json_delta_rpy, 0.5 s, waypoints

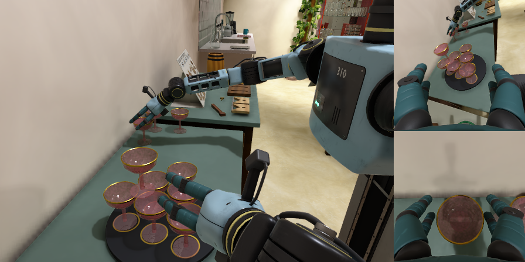R 685 -455 113, 74 -9 -67, -11 -99 0, 96, tips 19 -56 131, 19 56 131, -19 56 132, -19 -56 131. L 378 244 275, 32 -86 -40, -91 -17 -38, 112, tips 19 66 131, 19 -66 131, -19 -66 131, -19 66 131. Base. Camera 377 568 544, 6 -90 -42, -100 -7 2

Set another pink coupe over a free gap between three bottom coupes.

{"right": {"position": {"x": 0.3, "y": 0.0, "z": -0.1}, "grip": 0.73, "thumb": {"thumb_x": 0.0, "thumb_y": 7.5, "thumb_z": 0.5}, "index": {"index_x": 0.0, "index_y": -6.3, "index_z": 0.0}, "middle": {"middle_x": 0.0, "middle_y": -6.3, "middle_z": 0.0}, "ring": {"ring_x": 0.0, "ring_y": 7.9, "ring_z": 0.0}}, "left": {"position": {"x": 0.1, "y": 0.4, "z": -0.1}}, "base": {"forward": 0.3, "left": -0.6, "turn_left": 0.0}}
